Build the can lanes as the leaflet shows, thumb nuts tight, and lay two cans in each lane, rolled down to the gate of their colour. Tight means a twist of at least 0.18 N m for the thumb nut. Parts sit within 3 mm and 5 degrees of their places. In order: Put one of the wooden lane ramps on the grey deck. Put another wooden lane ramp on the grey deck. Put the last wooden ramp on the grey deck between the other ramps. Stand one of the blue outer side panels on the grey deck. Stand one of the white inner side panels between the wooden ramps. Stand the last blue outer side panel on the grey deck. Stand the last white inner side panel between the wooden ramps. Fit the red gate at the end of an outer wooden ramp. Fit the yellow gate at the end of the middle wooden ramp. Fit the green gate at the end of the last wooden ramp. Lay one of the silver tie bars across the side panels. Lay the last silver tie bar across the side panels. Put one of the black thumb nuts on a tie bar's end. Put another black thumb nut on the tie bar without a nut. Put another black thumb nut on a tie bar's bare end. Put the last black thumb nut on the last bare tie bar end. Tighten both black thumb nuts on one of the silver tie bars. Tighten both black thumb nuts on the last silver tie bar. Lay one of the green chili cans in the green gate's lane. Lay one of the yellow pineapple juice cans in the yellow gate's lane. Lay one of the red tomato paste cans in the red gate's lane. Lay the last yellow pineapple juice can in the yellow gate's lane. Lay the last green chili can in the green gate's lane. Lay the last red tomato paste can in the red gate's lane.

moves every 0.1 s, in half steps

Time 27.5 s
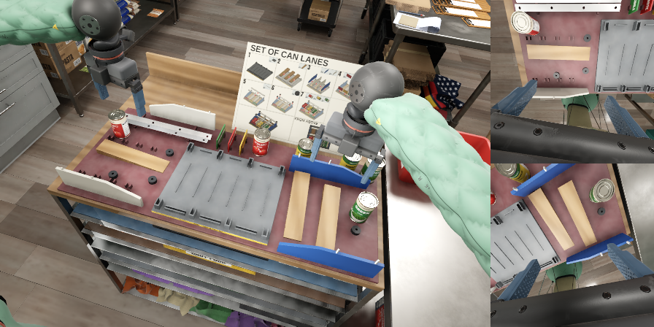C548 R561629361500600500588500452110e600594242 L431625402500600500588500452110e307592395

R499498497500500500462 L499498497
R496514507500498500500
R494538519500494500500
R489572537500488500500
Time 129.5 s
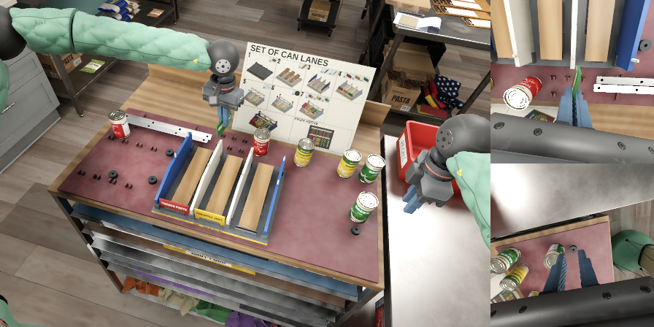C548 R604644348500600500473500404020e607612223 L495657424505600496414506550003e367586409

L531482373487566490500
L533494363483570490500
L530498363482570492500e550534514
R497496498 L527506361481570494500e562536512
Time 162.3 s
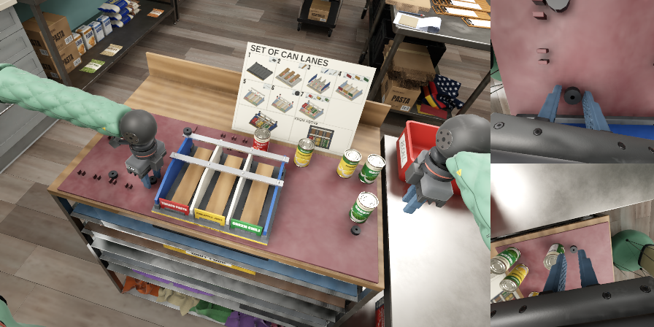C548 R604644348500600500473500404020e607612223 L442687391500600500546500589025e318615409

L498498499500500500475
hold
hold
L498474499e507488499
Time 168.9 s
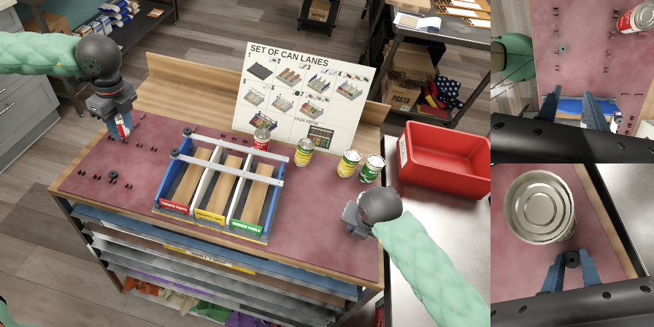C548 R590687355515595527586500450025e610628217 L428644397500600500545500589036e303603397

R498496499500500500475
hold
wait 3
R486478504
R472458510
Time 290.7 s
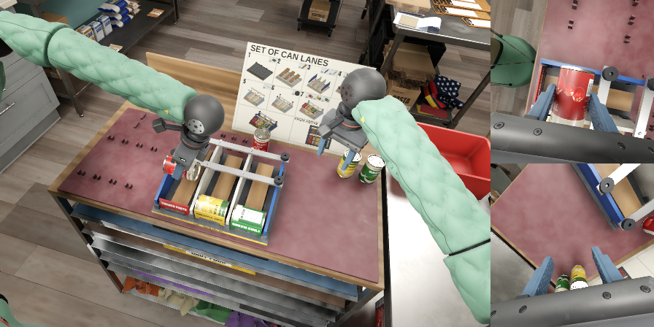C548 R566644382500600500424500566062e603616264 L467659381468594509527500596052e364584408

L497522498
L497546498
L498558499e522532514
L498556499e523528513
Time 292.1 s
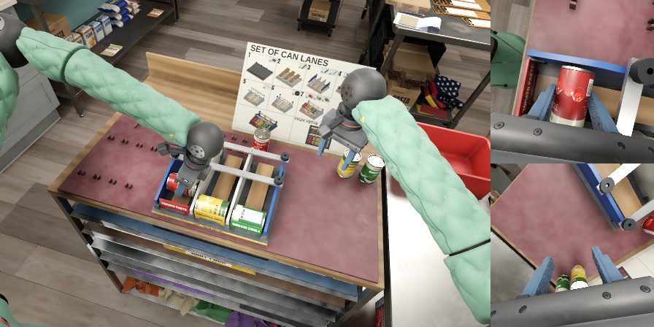C548 R566644381500600500424500566062e603616264 L467678381467594509527500596052e368592412

hold
hold
hold
hold
L497492494
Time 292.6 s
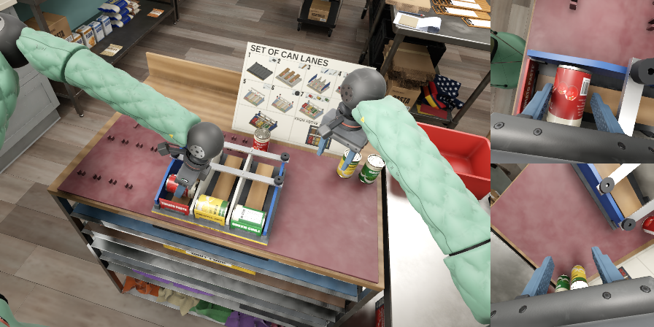C548 R566644381500600500424500566062e603616264 L467678381467594509527500596062e368592412

L494484483
L490470476
L490456474
L489444478e497476489
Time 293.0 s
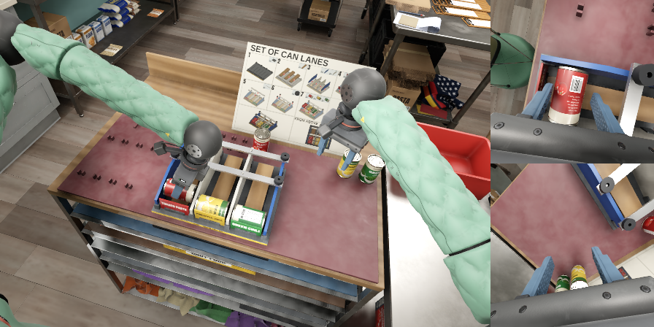C548 R566644382500600500424500566062e603616264 L466673377467594509527500596062e367589410

L493440484e496474486
L495450493
L497476496
hold
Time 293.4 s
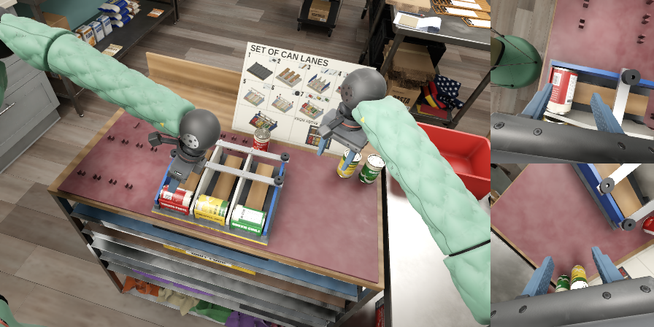C548 R566644381500600500424500566062e603616264 L465664375467594509527500596062e365584408

hold
hold
R509506512514504487513 L477486512498500495500
R525518530526510473500 L454474525497500489500
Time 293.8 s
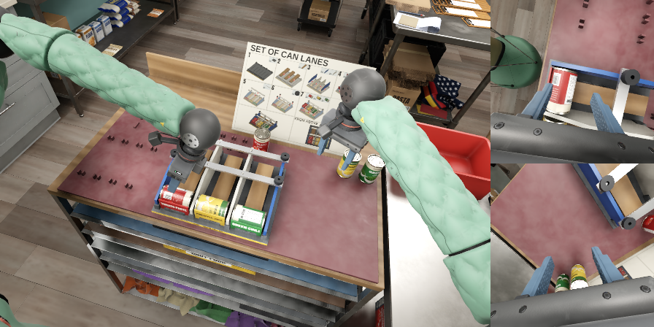C548 R567645383503600503425500566062e603617263 L464663376468594509527500596062e363585408

R542532548539516458500e505510491 L427460542496500482500
R552538559550520448500e504510493 L412454552494500478500
R562542562555522439500 L405448559493500476500
R564540561552522435500 L406448558493500476500e346548476
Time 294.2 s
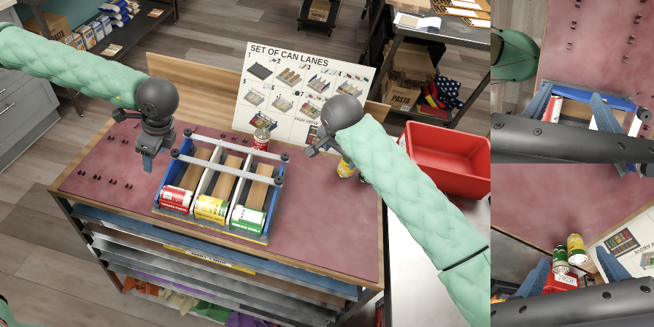C548 R578653394538587532435501576075e604618260 L447654386483598505528500596062e332591405

R562536557547522437500 L414450553494500478500e363546470
R551530549541518443500 L424456547493500480500e387546469
R538522535531512456500 L442466534494500485500
R524512523520508468500 L460474523498500492500
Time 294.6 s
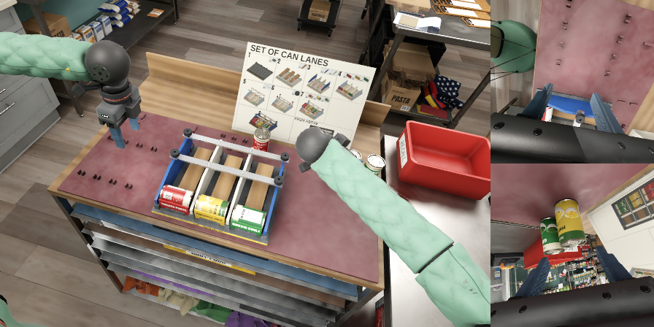C548 R589660405572553546446500584075e604623265 L431645396498600500528500596062e306600398

R514506508511506483500 L481486510500500496500
hold
hold
hold
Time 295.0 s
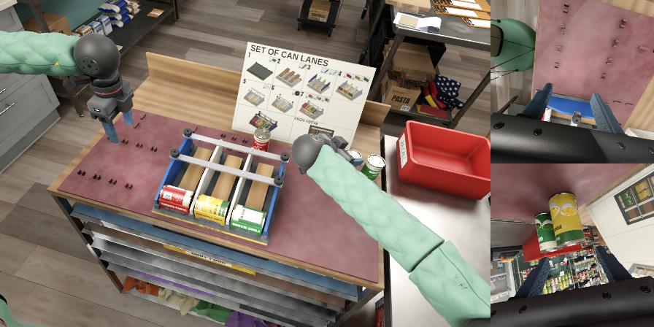C548 R590661406576545546448500585075e604624267 L428644398500600500528500596062e302602396

hold
L499498497
R498498499
L502498497
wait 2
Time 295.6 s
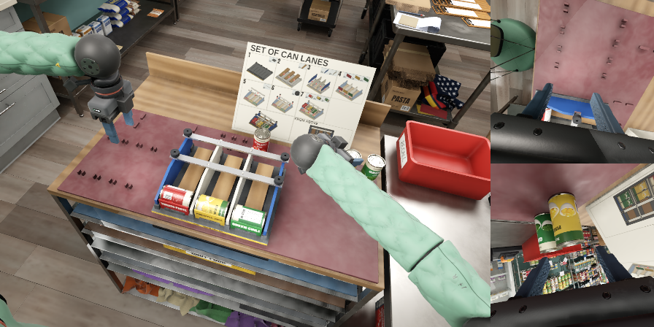C548 R590661407576545546448500585075e603624268 L428644397500600500527500596062e303602396

hold
R505520503
R510544506
R515560506
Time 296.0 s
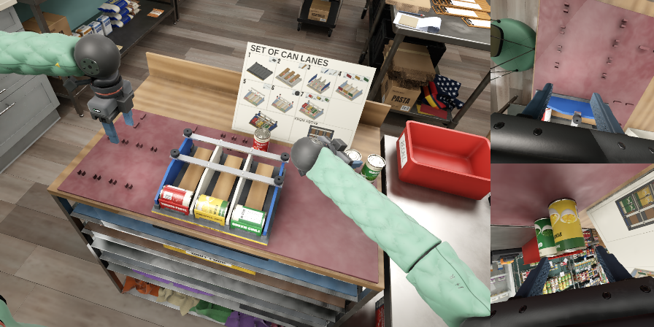C548 R591666407576545546448500586075e604626268 L428644397500600500527500596062e303602396

R515558506e498528520
R513550505e497520517
R510538503500500500500
R505524498
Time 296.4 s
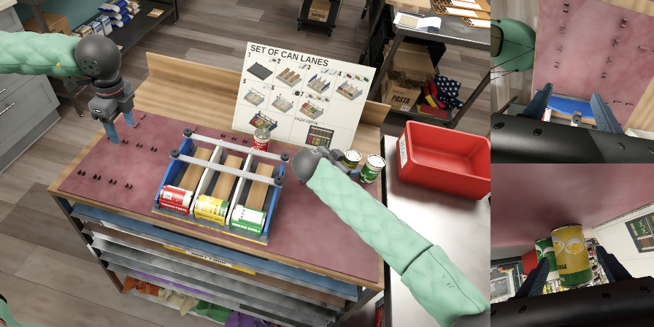C548 R594678409576545546448500586075e604631270 L428644397500600500527500596062e302602396

R501504498
hold
R501498498500500500460
R501498498500500500460
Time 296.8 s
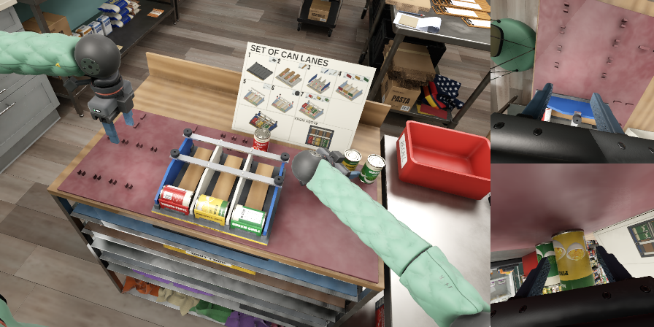C548 R594678409576546546448500586074e604631270 L428644397500600500527500596062e302602396

R499496497500500500460
R499496497500500500460
R499496497500500500490
R499496497500500500490
R499496497500500500490
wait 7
R498494499
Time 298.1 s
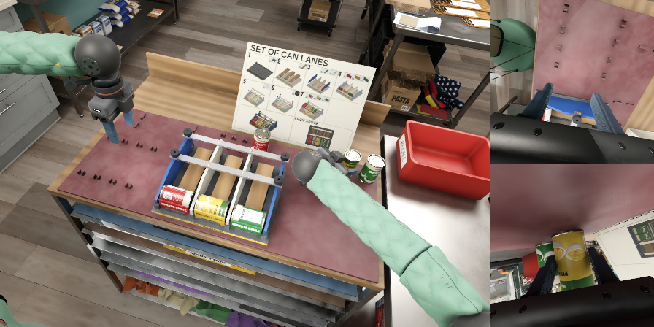C548 R594678409576546546448500586052e604631270 L428644397500600500527500596062e302602396

hold
R499496497
hold
R497494496
R488476493498502503500
R474454490494506510500
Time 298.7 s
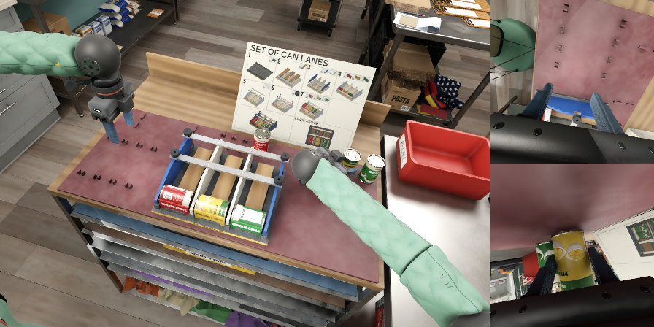C548 R593677409576547545449500586052e604631270 L428644397500600500527500596062e302602396

R447438480490514522500
R419430469484520532500e482466540
R401432463482522540500e476460546
R391430462482526545500
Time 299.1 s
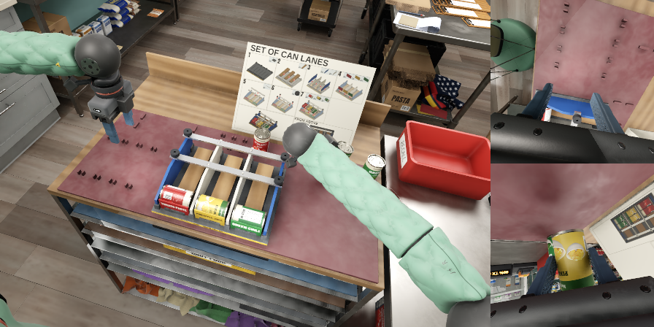C548 R579664403568566531459500591052e601623275 L428644397500600500527500596062e302602396

R387434460482528549500
R386432462483526550500e472446542
R389438461487526548500e469416526
R387438460492526548500e467406514
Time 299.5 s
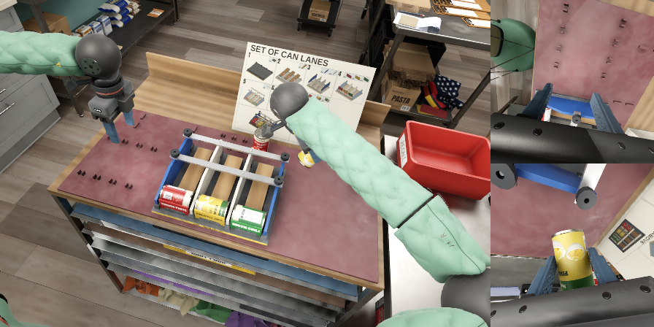C548 R555651395545589510478500597052e595611281 L428644398500600500528500596062e303602396

R386464462492526551500e480454512
R377484462494528556500e494500515
R372508463497530560500e507536513
R372520463501530560500
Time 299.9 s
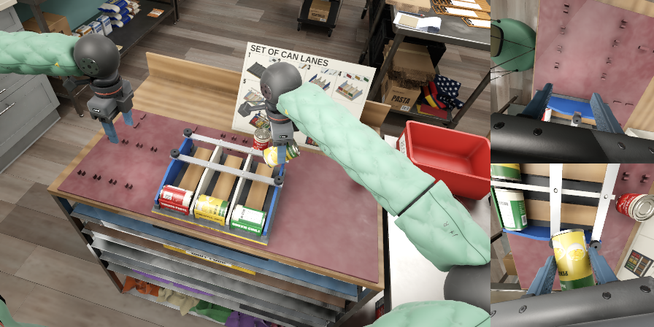C548 R529647387509600501498499600052e594606282 L428644397500600500527500596062e303602396

R370526462504530559500
R369524464506530558500
R384524470508526552500 L498496495
R404524474508522543500
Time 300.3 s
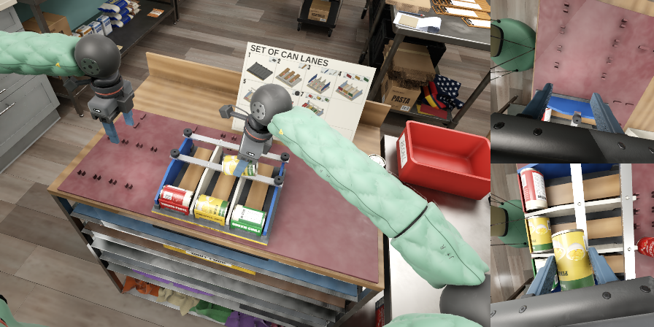C548 R503653380471595506518499598052e598618280 L428644397500600500527500596062e302602396

R432522483508516532500
R456518489506510522500
R481510494502506513500
hold
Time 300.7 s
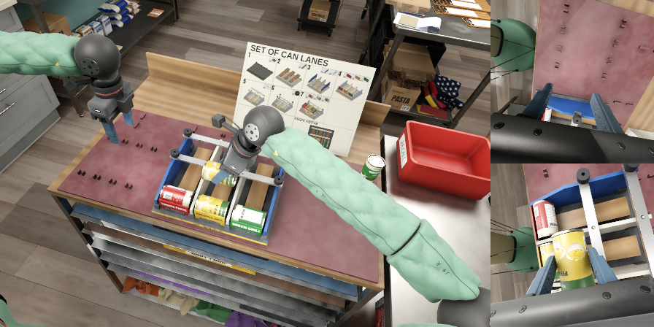C548 R492657377456589512527500596052e600625278 L428644397500600500527500596062e302602396

hold
hold
hold
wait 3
R501520498
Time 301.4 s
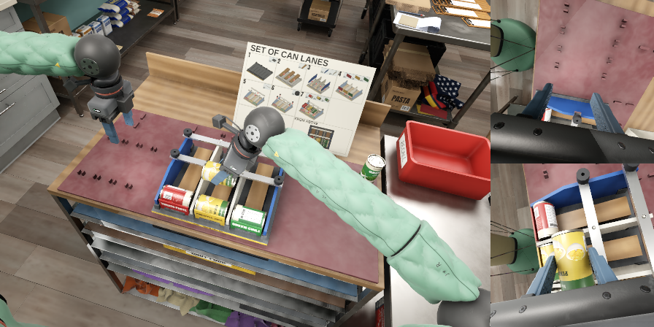C548 R492658377456589512527500596052e600625278 L428644397500600500527500596062e303602396

R501542498
R501550498e503524504
R502540497
R500530496
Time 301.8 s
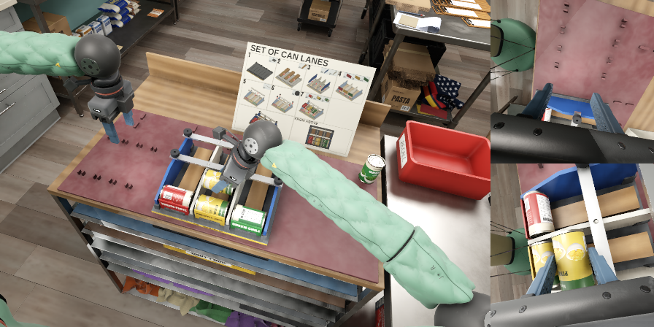C548 R492668377455589512527500596052e601629277 L428644397500600500527500596062e303602396

R500526496
hold
R501502498
hold
hold
